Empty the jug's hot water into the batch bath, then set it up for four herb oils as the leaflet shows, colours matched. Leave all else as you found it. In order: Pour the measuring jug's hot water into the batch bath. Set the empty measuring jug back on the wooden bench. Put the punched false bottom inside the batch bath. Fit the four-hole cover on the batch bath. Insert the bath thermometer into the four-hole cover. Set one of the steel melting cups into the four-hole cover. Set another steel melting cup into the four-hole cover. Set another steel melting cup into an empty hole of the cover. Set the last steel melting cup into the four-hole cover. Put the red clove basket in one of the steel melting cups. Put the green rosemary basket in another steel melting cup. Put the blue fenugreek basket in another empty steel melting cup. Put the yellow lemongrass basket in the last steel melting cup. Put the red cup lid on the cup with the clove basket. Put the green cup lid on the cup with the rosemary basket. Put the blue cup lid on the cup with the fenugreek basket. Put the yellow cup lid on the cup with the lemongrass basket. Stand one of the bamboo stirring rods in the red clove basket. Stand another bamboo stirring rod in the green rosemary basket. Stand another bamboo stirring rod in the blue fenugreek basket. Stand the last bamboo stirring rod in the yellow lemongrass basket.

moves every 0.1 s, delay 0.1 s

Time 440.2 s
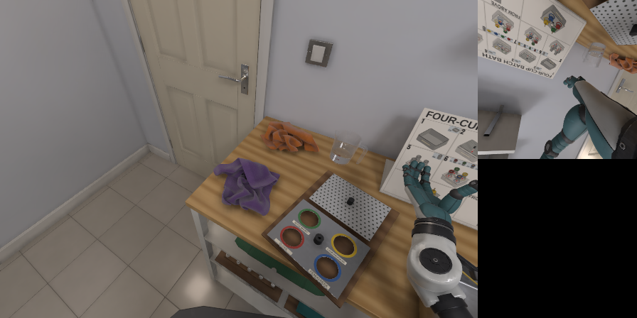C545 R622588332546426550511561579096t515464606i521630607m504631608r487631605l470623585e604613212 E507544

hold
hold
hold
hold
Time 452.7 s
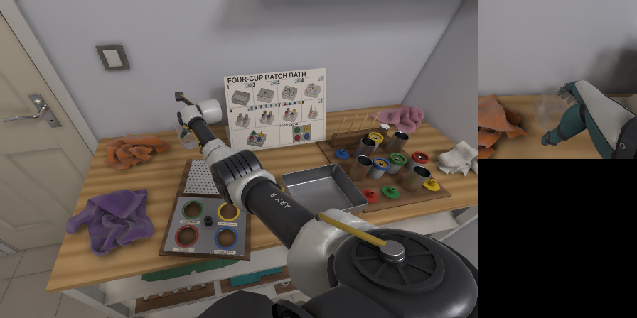C545 R452636431441580506511501599089t515493624i521598625m504596625r487593621l472594607e504590327 E463545

hold
R501483498
R502468497
R506453496501499501500
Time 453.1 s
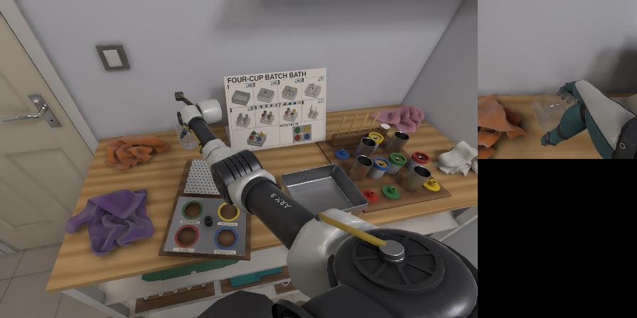C545 R452636430441581505510501599088t515493624i521596624m504596625r488592621l472591608e504591326 E463545

R513452491501498500500
R526461484501497500500
R537471478500495500500
R545482473500494500500
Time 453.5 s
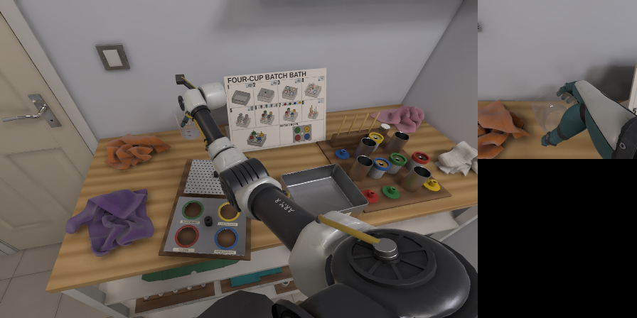C545 R457619428440580505509500600088t514493624i521596624m504596625r487592621l472591608e510597325 E463545

R549484471500494501500
R550487469500494500500
R549486470500493500500
R549487470500493500500
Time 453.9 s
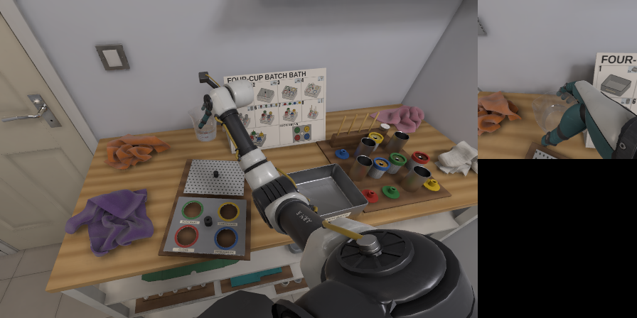C545 R475614417440580501502500600088t514493624i521596624m504596625r487592621l472591608e530608322 E463545

R548487470500494500500
R543488473500494500500
R535489478500495500500t501530504i499482502m500487500r500493500
R521493486
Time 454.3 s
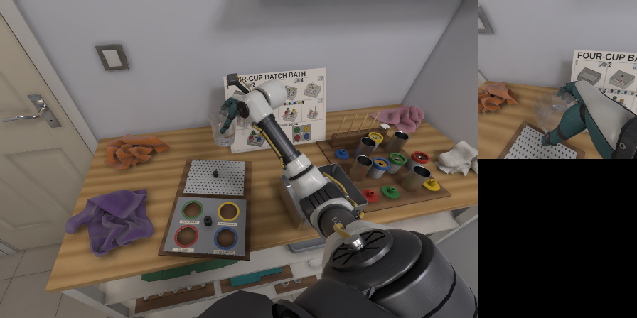C545 R493610406441580497494499600088t514493624i521596624m504596625r487592621l472591608e558608319 E463545

hold
hold
hold
hold
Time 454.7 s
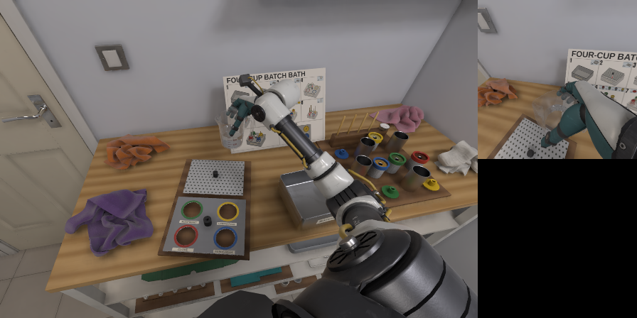C545 R498609403441580495491500600092t514490624i521597625m503596625r487592621l472591608e568604317 E463545

R501497499
hold
R501496499
R501497499
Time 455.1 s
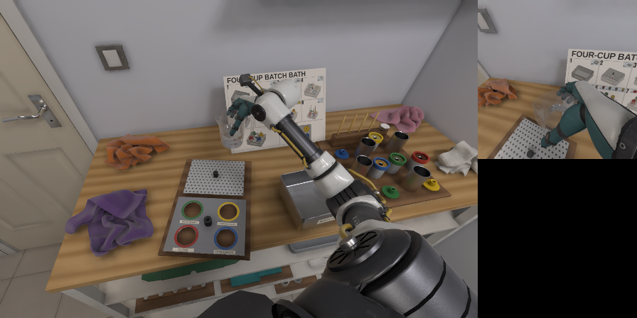C545 R499609403441580495491500600092t514490624i521597625m503596625r487592621l472591608e569604317 E463545

hold
hold
hold
hold
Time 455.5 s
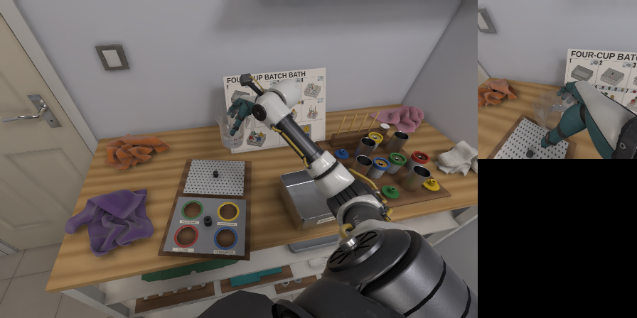C545 R499609403441580495491500600092t514490624i521597625m503596625r487592621l472591608e569604317 E463545

Rt501531504m501487500 B493502491
B479506475
B464511457
B454514445
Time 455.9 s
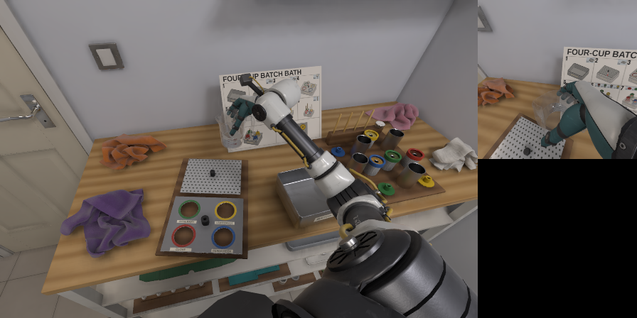C545 R499610402441580494491501600090t515491624i521597624m504596626r487592621l472591608e571604314 E463545

B448516438
B448516438
B455514445
B466510457
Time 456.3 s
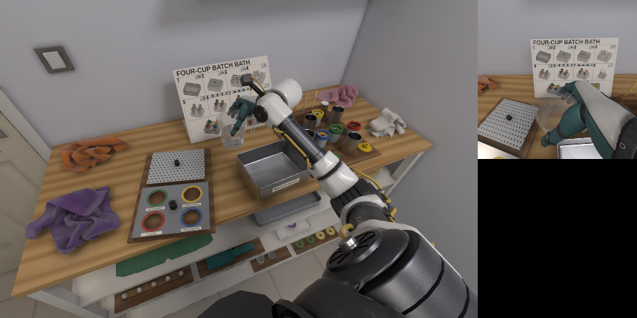C545 R499608403440580495491499600090t515491624i521597625m504596626r487592621l472591608e569604318 E463545

B481506476
hold
hold
Rt499529503m500487499r502493501
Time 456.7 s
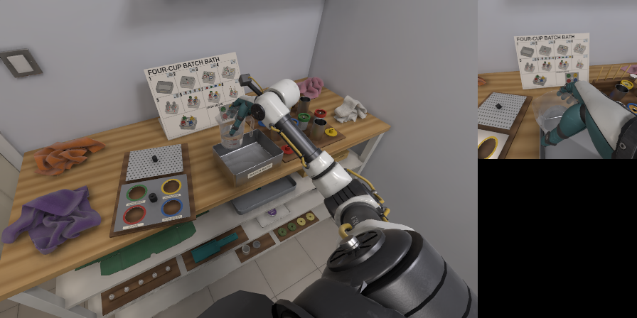C545 R498609405440580495491500600090t515491624i521597625m504596626r487592621l472591608e567605320 E463545

hold
hold
hold
hold
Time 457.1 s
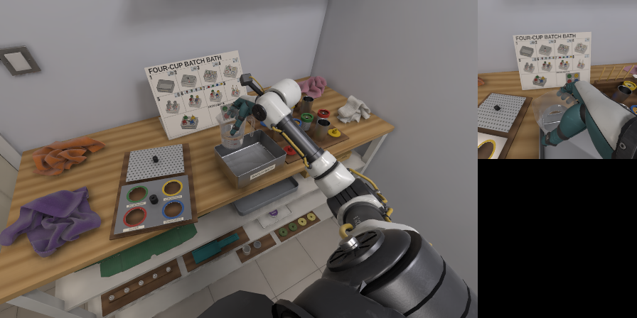C545 R499609403440580495491500600088t514493624i521596625m504595626r487591622l472591608e570604317 E463545

hold
hold
hold
hold
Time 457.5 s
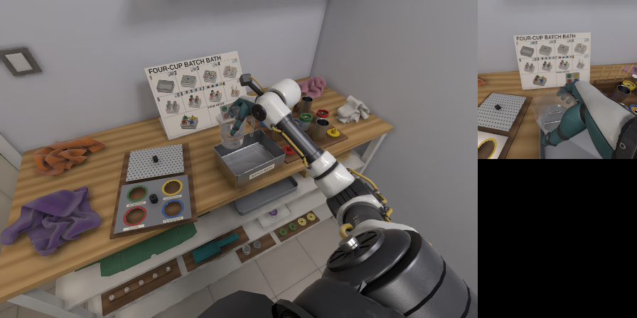C545 R499609403441580495491500600088t514493624i521596625m504595626r487591622l472591608e569604318 E463545

R508497498501499495500t501528503i500481501r501494500
R517498499502498490500
R526498500503496486500
R530499500504496484500
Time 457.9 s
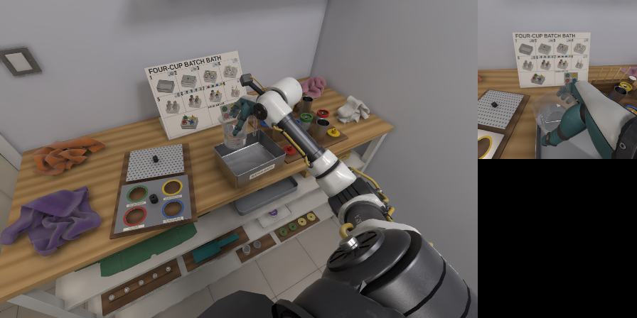C545 R503610404447585495489499599088t514492624i521595625m504595626r487591622l472591608e572602318 E463545

R533499500504495482500
R532500500504496481500
R529500500504496481500
R525502500504496482500
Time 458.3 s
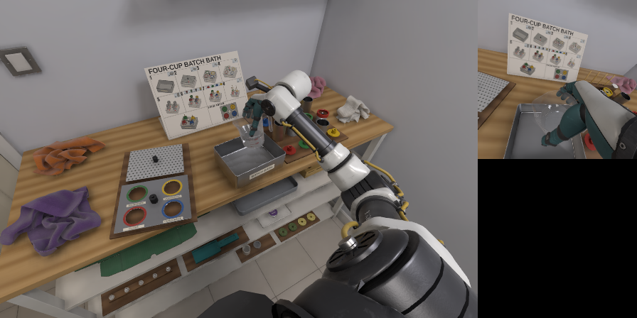C545 R515611404466594497484498599088t514493624i521595625m504595626r487591622l472591608e576598318 E463545

R520503499504497482500
R515505499504498483500
R508506499504499483500
R504507499504499484500
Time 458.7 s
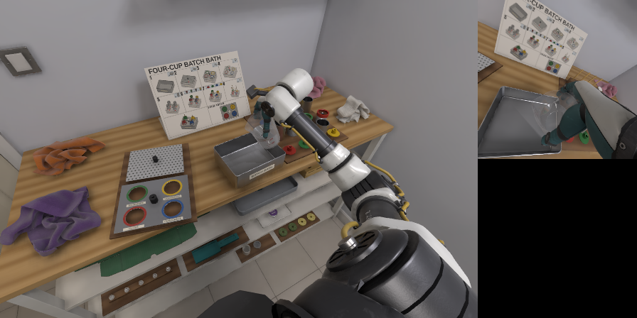C545 R524613405489599501479497598088t515493624i521595625m504595626r488591622l472591608e575599318 E463545

R500507498503500486500t501527504
R499505498503500489500
R499502498502500493500
hold
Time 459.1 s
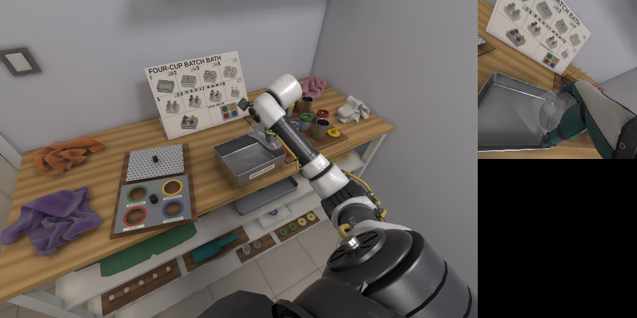C545 R526617405508600505478497597090t516490624i521596625m504595626r488591622l472591608e565606317 E463545

R500497498t499529504i500482502m499489500
hold
hold
hold
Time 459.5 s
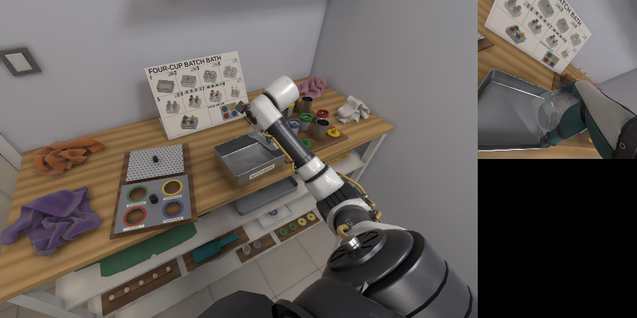C545 R526618405510599506477497597090t516490624i521596625m504595626r488590622l472591608e564607317 E463545

hold
R498497498
hold
hold
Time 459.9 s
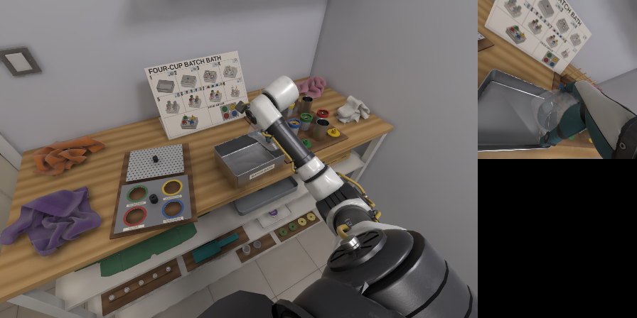C545 R526618405510599506477497597090t516491624i521596625m503595626r488590622l472591608e564607317 E463545

R500497499t498528504m500489499
hold
hold
R499496498502500494500
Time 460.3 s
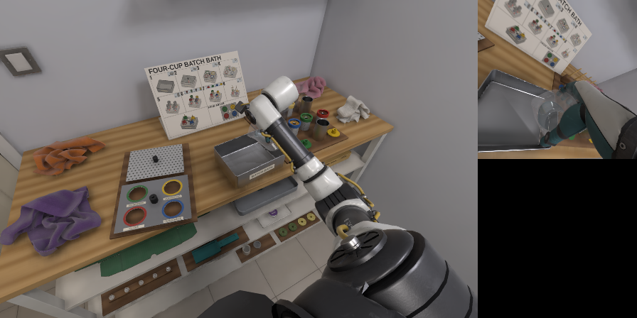C545 R526618405510599506477497597090t515490624i521596625m504595626r488590622l472591608e563608317 E463545

R498497498503500490500
R496497498504500487500
R497497498504500486500
R497497497504500487500
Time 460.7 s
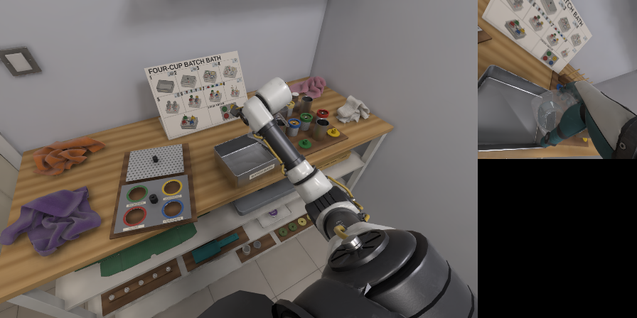C545 R526618405520598509477496597091t515490624i521596625m504595626r488590622l472591608e556611317 E463545

R498497497503500489500
R498497497503500491500
R498497498502500492500
R497497498502500493500
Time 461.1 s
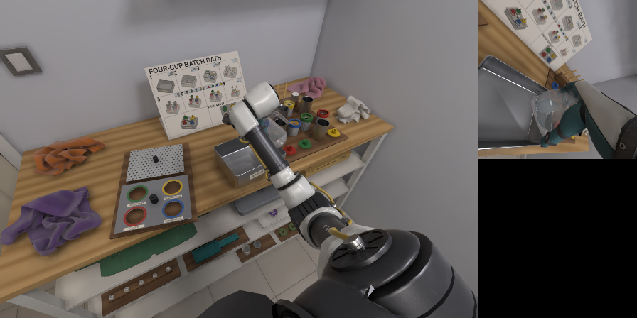C545 R526618405534593513477495597090t515490624i522597625m504595626r488589622l472591608e548614315 E463545

R497497498502500493500
R497497498502500494500
R498498498502500494500
R499498498502500494500t498528503i500480501
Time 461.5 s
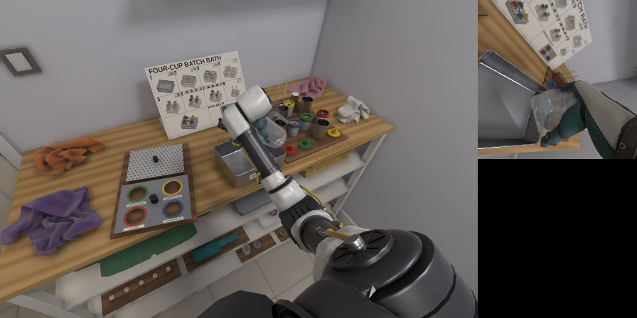C545 R525617405542589515476495597090t515490624i522597625m504594626r488588622l472591608e542616314 E463545

R499499498501500494500
R498499498501500495500
R497498498502500495500
R497498497502500494500
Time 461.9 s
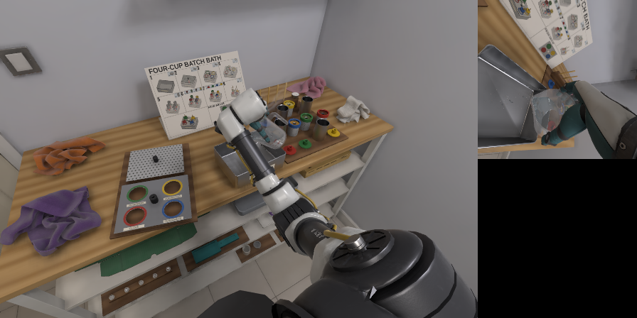C545 R525618405549586516476495597087t515493624i523596625m504594626r488587622l472591608e539617313 E463545

R497499497502500494500t499526503i498480501m500489499r499500500
R498499498502500494500
R498499498502500494500
R498499498502500494500
